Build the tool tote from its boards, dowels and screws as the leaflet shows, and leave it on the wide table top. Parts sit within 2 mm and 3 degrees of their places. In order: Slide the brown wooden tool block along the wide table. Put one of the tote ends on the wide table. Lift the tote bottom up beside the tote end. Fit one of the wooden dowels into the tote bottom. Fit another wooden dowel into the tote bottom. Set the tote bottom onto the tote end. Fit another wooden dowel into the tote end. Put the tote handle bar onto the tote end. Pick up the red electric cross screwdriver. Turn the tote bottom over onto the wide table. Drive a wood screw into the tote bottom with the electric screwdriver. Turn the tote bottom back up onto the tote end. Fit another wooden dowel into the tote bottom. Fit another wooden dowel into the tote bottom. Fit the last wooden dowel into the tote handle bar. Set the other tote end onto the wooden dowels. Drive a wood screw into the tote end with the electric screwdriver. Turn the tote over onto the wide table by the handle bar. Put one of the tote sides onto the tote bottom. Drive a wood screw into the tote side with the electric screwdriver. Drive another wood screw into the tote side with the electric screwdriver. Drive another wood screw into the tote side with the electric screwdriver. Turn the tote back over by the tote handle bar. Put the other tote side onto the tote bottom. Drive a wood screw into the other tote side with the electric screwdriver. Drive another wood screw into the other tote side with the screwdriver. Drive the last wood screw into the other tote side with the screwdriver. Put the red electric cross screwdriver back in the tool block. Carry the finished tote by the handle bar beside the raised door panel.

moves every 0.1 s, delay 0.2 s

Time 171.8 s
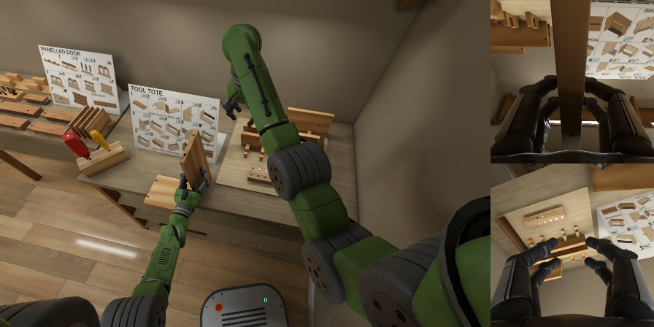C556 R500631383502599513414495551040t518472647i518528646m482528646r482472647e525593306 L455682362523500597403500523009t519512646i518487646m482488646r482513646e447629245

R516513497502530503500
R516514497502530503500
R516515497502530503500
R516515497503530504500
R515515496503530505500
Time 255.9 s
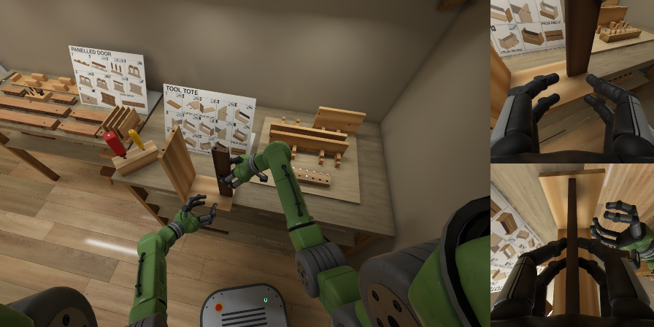C556 R482679356435574517475501403009t519488645i518513645m482513646r482488646e542637270 L463708340557538573579500439040t519528646i518472647m482472646r482528647e449638236

R502508498499499499500
hold
hold
hold
R503509498499499499500
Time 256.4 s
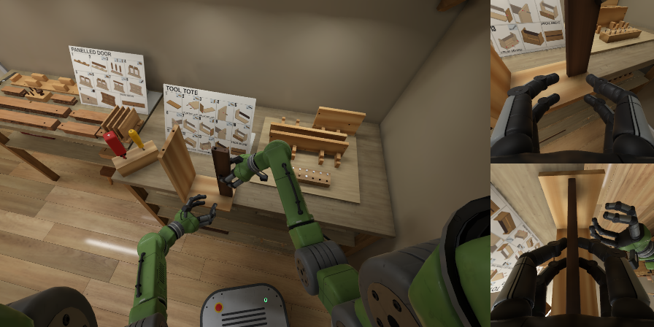C556 R482679356435574516477501403009t519489645i518513645m482513646r482488646e541636271 L463708340557538573579500439040t519528646i518472647m482472646r482528647e449638236

R503510499499498499500
R503510499499498499500
hold
R502510498
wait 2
L491496493499505496500t500506500i500494500m500495500r500506500
L481492484498510492500t500510500i500490500m500490500r500510500
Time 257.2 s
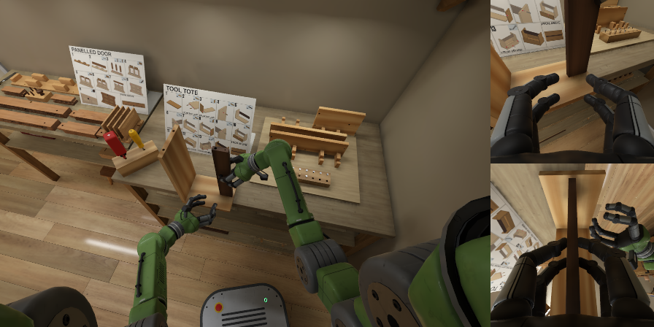C556 R482679356435574515479501402009t519489645i518513645m482513646r482488646e541636273 L463708340557538573579500439040t519528646i518472647m482472646r482528647e449639236

L475490481498513490500m500491500
L474490482498514490500
L472488485499514491500
L470485489499514494500
L468482494500516498500
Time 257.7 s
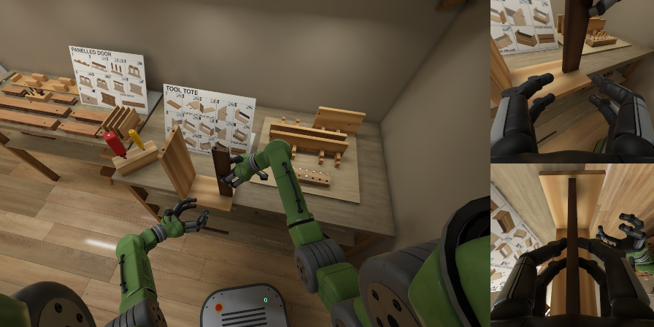C556 R482679356435574515479501402009t519489645i518513645m482513646r482488646e541636273 L454704332572531562567489427058t519537646i518463647m482463647r482537647e445638244

L465479498501516502500
L462476500502515505500
L461473500502512506500
L460471496502503506500
L461470493503493506500
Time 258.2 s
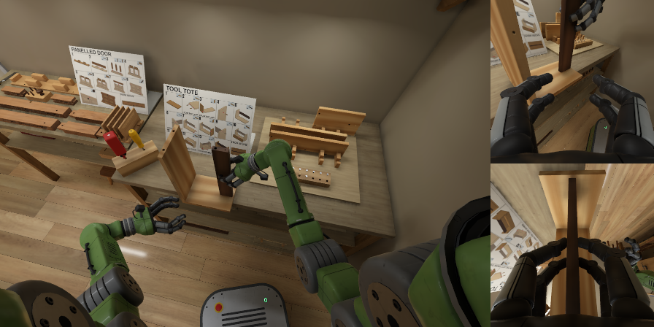C556 R482679356435574515479501402009t519489645i518513645m482513646r482488646e541636272 L436694328586529542547489412059t519538646i518462647m482462646r482538647e429634257

L462469490503488506500
L464470490503488506500
L477480494502493504500
hold
hold
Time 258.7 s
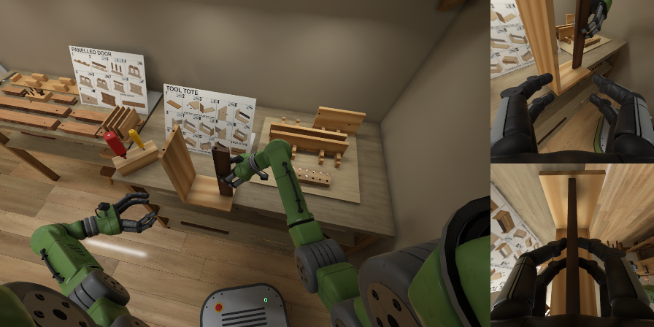C556 R482679356435574515479501402009t519489645i518513645m482513646r482488646e541636273 L415679324578536552556499417059t519538646i518462647m482462646r482538647e427628253

hold
hold
hold
L502500501
hold
hold
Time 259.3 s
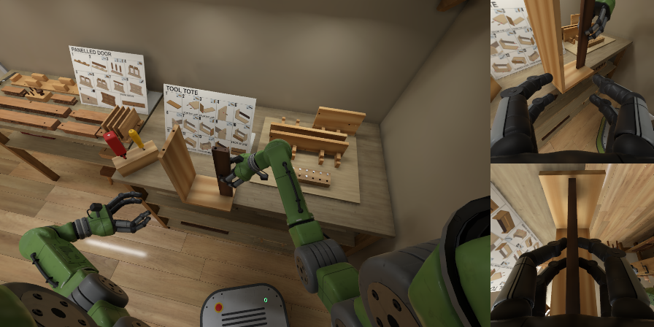C556 R482679356435574515479501402009t519489645i518513645m482513646r482488646e541636273 L413677324576536553557500418059t519538646i518462647m482462646r482538647e427627253

L501500501
hold
hold
R501500500500500500500
hold
R501500501
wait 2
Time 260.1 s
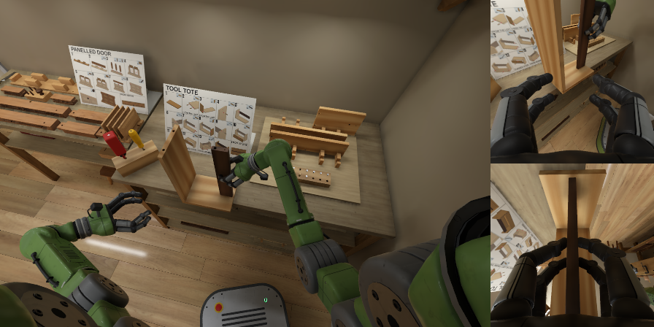C556 R482679356435574515479501402009t519489645i518513645m482513646r482488646e542636272 L413677324576536553557500418059t519538646i518462647m482462646r482538647e427627252

hold
R501499499
hold
hold
hold
Rt500531480i500456469m500455468r500543468
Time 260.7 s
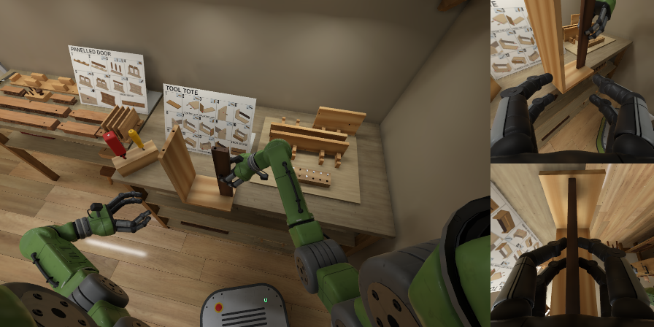C556 R482679356435574515479501402009t519489645i518513645m482513646r482488646e542636271 L413677324576536553557500418059t519538646i518462647m482462646r482538647e427627252

R502504499499500500500t500515493i500477489m500477489r500522489
R502509497t500499500i500499500m500499500r500501500
R502511496499500499500i500501500m500501500r500499500
R502511497t500499500i500501500m500501500r500499500
Rt500499500i500502500m500502500r500499500
Rt500497500i500503500m500503500r500498500
